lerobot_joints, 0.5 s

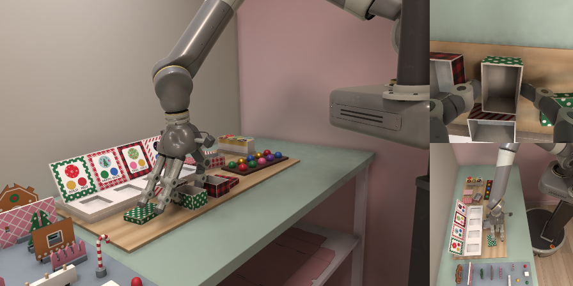R joints -36 52 35 104 -61 51 -36, 315 462 52, 4 -7 -100, -52 85 -8, 51, tips 0 -39 176, 30 122 160, 0 35 178, -30 122 160. Torso joints 794. Base. Camera -497 637 371, 93 -29 -24, -31 -95 -5
{"j1.pos": -36.0, "j2.pos": 51.8, "j3.pos": 34.9, "j4.pos": 103.6, "j5.pos": -61.0, "j6.pos": 51.2, "j7.pos": -35.7, "grip.pos": 33, "thumb_x.pos": 0.0, "thumb_y.pos": -38.8, "thumb_z.pos": 175.7, "index_x.pos": 30.3, "index_y.pos": 121.7, "index_z.pos": 159.7, "middle_x.pos": 0.0, "middle_y.pos": 35.4, "middle_z.pos": 177.9, "ring_x.pos": -30.3, "ring_y.pos": 121.7, "ring_z.pos": 159.7, "t1.pos": 793.6, "forward.pos": 0.0, "left.pos": 0.0, "turn_left.pos": 0.0}

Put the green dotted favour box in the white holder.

{"j1.pos": -35.3, "j2.pos": 49.7, "j3.pos": 36.0, "j4.pos": 104.0, "j5.pos": -59.8, "j6.pos": 52.9, "j7.pos": -37.0, "grip.pos": 23, "thumb_x.pos": 0.0, "thumb_y.pos": -35.2, "thumb_z.pos": 174.6, "index_x.pos": 30.3, "index_y.pos": 117.0, "index_z.pos": 163.4, "middle_x.pos": 0.0, "middle_y.pos": 29.6, "middle_z.pos": 176.8, "ring_x.pos": -30.3, "ring_y.pos": 116.9, "ring_z.pos": 163.4, "t1.pos": 793.7, "forward.pos": 0.0, "left.pos": 0.0, "turn_left.pos": 0.0}
